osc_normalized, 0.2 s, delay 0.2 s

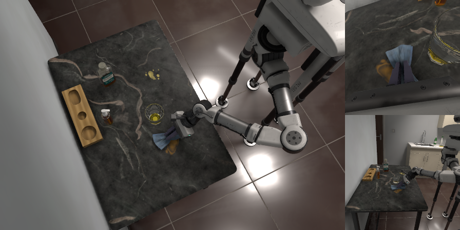R 714 12 770, 68 -9 -73, -14 -99 -1, 9. Base. Camera 926 329 2102, -20 -27 -94, -84 55 2

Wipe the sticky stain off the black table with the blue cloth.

[-0.026, 0.142, 0.000, 0.000, 0.000, 0.000, 0.92, 0.000, 0.000, 0.000]
